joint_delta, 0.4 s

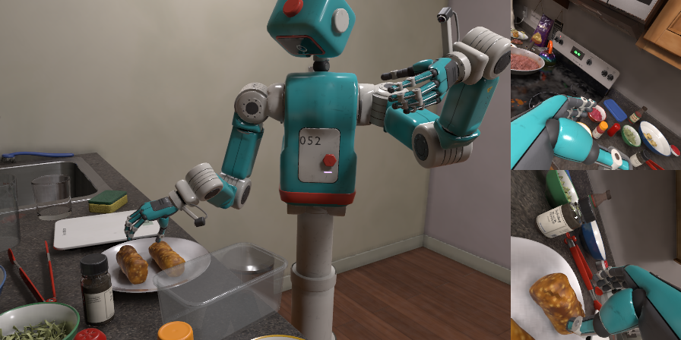R joints -7 14 14 123 -33 -85 33, 259 -346 94, -5 -42 -90, 57 -75 32, 50, tips 10 1 82, 14 61 83, 3 61 83, -8 61 80, -18 63 71. L joints 72 17 -3 78 69 -89 65, 430 80 413, -7 -97 -24, -98 2 20, 63, tips 10 8 81, 14 -69 82, 3 -70 83, -8 -70 80, -19 -69 68. Torso joints 624. Camera 1052 -32 455, -96 -11 -26, -11 99 0

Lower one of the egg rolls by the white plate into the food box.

R468502525351496649589501t500500500i500500500m500500500r500500500l500500500 L500500500499500500500500
